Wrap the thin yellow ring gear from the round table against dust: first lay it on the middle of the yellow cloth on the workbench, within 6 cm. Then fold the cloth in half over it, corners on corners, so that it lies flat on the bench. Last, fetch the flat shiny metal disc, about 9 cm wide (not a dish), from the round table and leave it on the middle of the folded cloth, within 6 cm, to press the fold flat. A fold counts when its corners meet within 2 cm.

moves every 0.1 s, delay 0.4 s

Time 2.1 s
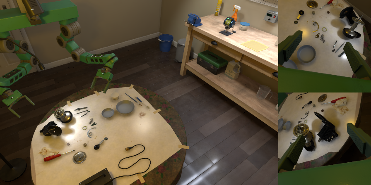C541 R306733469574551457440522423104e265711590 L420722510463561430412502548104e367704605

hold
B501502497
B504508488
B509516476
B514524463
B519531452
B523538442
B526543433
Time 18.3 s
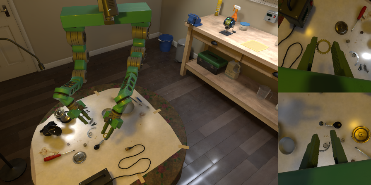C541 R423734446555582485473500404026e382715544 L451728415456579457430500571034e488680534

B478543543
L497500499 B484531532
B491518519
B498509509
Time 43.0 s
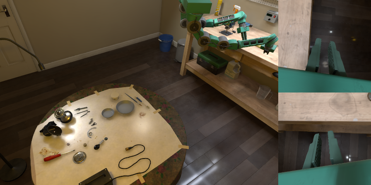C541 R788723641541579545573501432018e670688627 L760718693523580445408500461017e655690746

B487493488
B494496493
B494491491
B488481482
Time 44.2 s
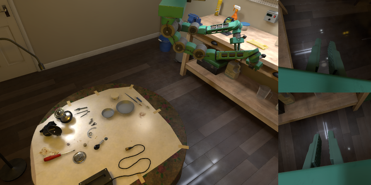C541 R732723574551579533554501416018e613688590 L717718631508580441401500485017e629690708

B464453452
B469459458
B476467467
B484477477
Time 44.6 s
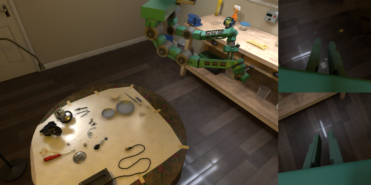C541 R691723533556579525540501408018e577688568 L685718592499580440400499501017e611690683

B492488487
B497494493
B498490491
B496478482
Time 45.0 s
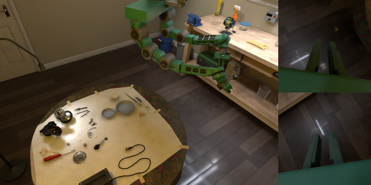C541 R654723507558579518529501404018e546688556 L656718566492580441401499513017e594690665

B493465471
B489453462
B487445455
B485438449
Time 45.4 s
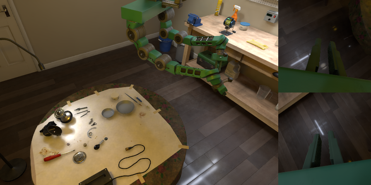C541 R647723502559579516526501403018e539688553 L651718561490580441401500516017e590690661

B484435445
B483432443
B484434444
B485438448
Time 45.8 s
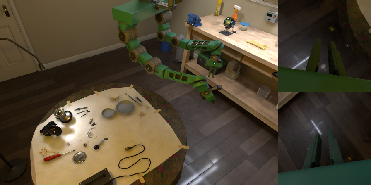C541 R619723478560579510516501401018e516688539 L628718536484580442403500526017e578690642

R502501502 B486443452
B489451459
B491461467
B494472476
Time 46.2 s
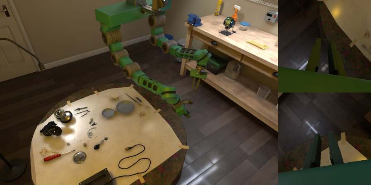C541 R569723446561579500500501400018e479688524 L587718502475580446409500541017e556690615

B496484486
hold
hold
hold
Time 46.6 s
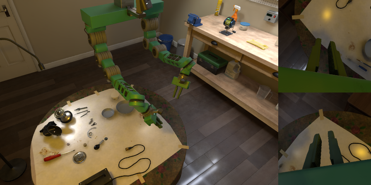C541 R527723428561579493488501401018e448688516 L553718481469580449414500552017e535690597

hold
hold
hold
hold
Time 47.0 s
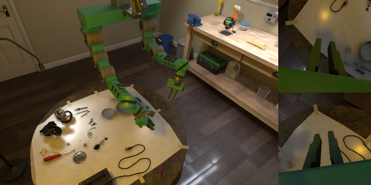C541 R520723425561579492485501401018e441688515 L546718478468580450416500554017e531690594

R489503498500503500540
R475507496500507500540
R457514493500512500540
R448517493500515500540
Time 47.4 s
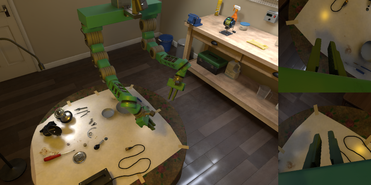C541 R520723425560579492485501401018e442688515 L546718478468580450416500554017e531690594

R441518491500517500540
R439518490500517500540
R438518490500517500540
R438519490500518501540
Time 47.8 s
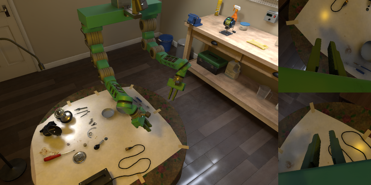C541 R512725424560579487478500403026e438693518 L546718478468580450416500554017e531690594

R439518490500518501540
R439519490501517501534
R438519490500517500500
R438518491500517500500
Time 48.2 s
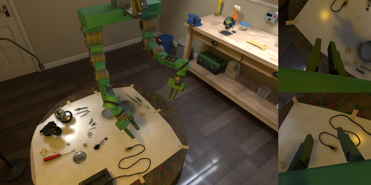C541 R489732420555579474457501410061e428703525 L546718478468580450416500554017e531690594

R438518492500518500500e484515513 Le500499500
R438518492500517501500
R439519491500517501500
R439519491500516501500
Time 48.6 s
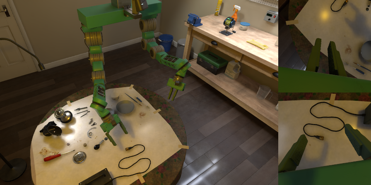C541 R466739416547580463437501422097e420709531 L547718478468580450416500554017e531690594

R439523492500515500500
R440525492500514500500
R441528493500512500500
R444529493500510501500
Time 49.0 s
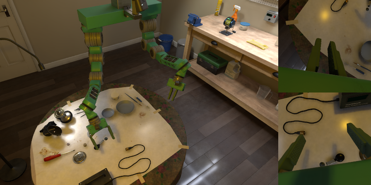C541 R443746413538580453422500438104e414714536 L546718478468580450416500554017e531690594

R446534494500508501500
R451535494500506501500
R460532496
R471524496
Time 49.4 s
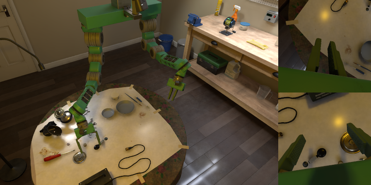C541 R420755410529580447411501453104e409715537 L546718478468580450416500554017e531690594

R484514498499501500500
hold
hold
hold
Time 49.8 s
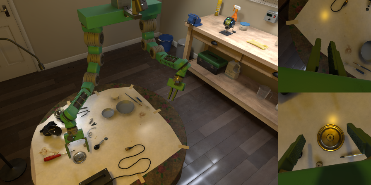C541 R401768408524580445408500461104e405715535 L546718478468580450416500554017e531690594

hold
hold
R505506500
R509511500
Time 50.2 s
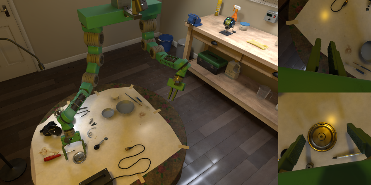C541 R397771407523580445408500462104e403715535 L546718478468580450416500554017e531690594

R510514500
R506511499
R503508499
R501506500
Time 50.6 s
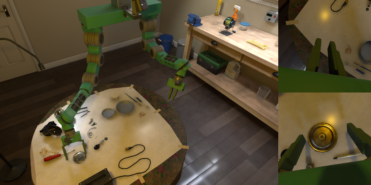C541 R398772407523580445408500462104e403716535 L546718478468580450416500554017e531690594

hold
hold
hold
hold
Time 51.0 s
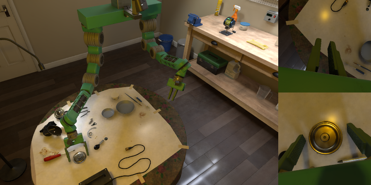C541 R400776407523580445408500462104e404716534 L546718478468580450416500554017e531690594

R500501499500500500474
hold
R501502499
R501502499
hold
R500500499
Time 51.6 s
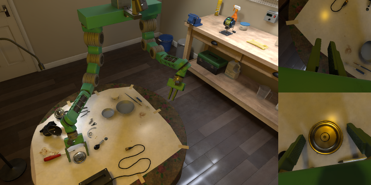C541 R400777407523580444408500462104e404716535 L546718478468580450416500554017e531690594

hold
hold
R501489500
R502476499500499500500
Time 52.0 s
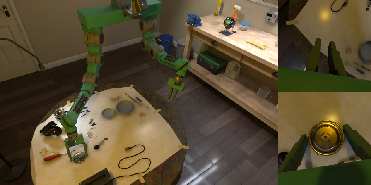C541 R401778407523580445408500462087e404716534 L546718478468580450416500554017e531690594

R506458498500498500500
R510449497500497500500
R515443496500495500500
R519443496500492500500
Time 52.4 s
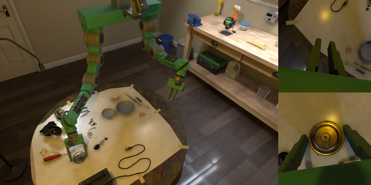C541 R401777407523580445408500462086e404716534 L546718478468580450416500554017e531690594

R524443495500489500500
R529445495500487500500
R535448494500485499500
R538453493500483499500
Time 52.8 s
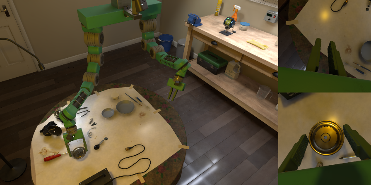C541 R404760406525580445409500458086e405714534 L546718478468580450416500554017e531690594

R542457493500480500500
R544461492500479500500
R546466493500479500500
R544473493500481499500
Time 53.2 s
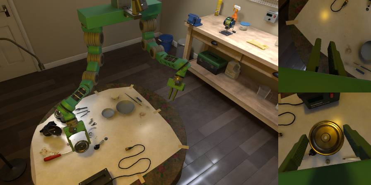C541 R414739404533580450417500445086e406707528 L546718478468580450416500554017e531690594

R538480495500483499500
R528487496500487499500
R516493498500493500500
hold
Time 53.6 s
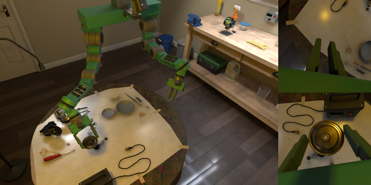C541 R431724402545580460434500425086e408697518 L546718478468580450416500554017e531690594

hold
hold
hold
B501502503
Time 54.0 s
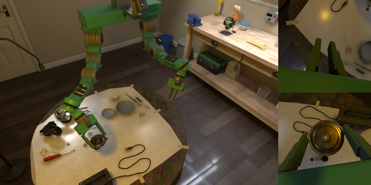C541 R442718400552579469449500414086e411689512 L546718478468580450416500554017e531690594

B502508512
B505517526
B507527540
B509535552
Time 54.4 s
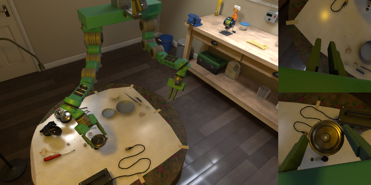C541 R443718400552580469449500414086e411689512 L546718478468580450416500554017e531690594

B510542563
B511547570
B512550576
B513553579
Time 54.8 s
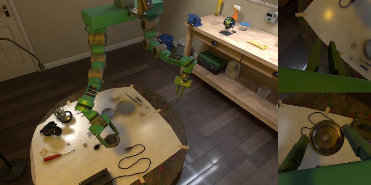C541 R467718401554580473456500410086e423689511 L564718487472580447412500547017e538690600

B512553579
R499500500 B512552577
B511547572
B510542564
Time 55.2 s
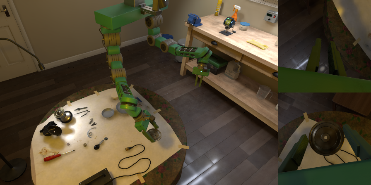C541 R528718414559580485475500403086e461689512 L605718518483580443404500528017e556690622

B509536555
B507529544
B505519530
B503510516
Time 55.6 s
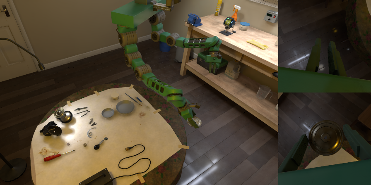C541 R588719440560580498496500400086e502689521 L641718559496580440400500507017e570690650

B503504508
B508505513
B515511527
B524519543
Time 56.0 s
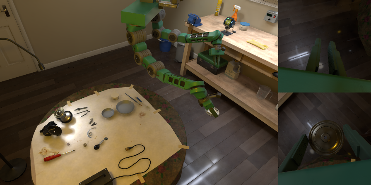C541 R617719459560580505508500400086e525689531 L656718583503580440400500495017e576690668

B530526555
B536531565
B539534572
B542536578
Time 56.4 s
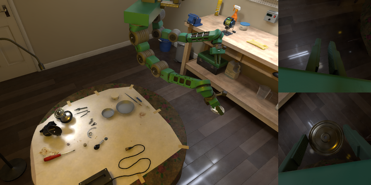C541 R629718465560580508513500401086e533689533 L662718590506580440401499490017e578690672

B543537580
B542537579
B540536577
B537532570
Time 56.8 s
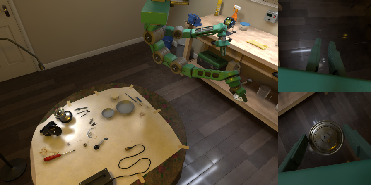C541 R679718497557580519531500405086e568689545 L688718627517580443404500471017e588690689

B532527560
B526522549
B519516536
B512510523
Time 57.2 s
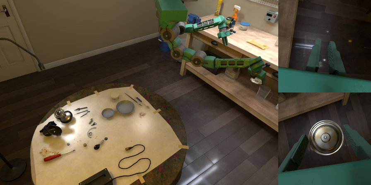C541 R727718546552580531551500414086e609689568 L708718674529580448413500451017e597690713

B506504510
B507501510
B515500520
B526502536
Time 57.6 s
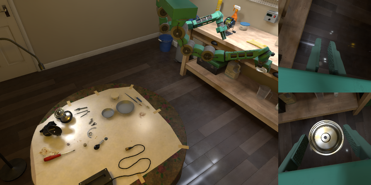C541 R750718579547580538562500422086e633689588 L714718704536580452420500440017e599690729

B536504550
B544506561
B550506570
B554507575
